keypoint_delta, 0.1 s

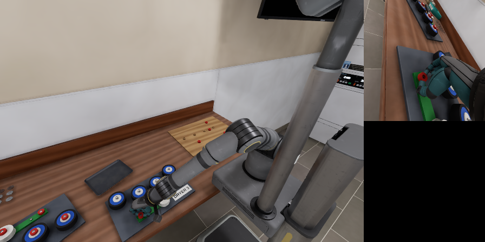R -147 691 396, 0 100 0, -98 0 19, 7, tips 13 25 91, 15 52 92, 5 38 53. Base. Camera 1540, 1 51 86, 100 -3 0

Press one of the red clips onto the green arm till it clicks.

R499500500505501499497501501t500499500i501501499m500500500 B500500500
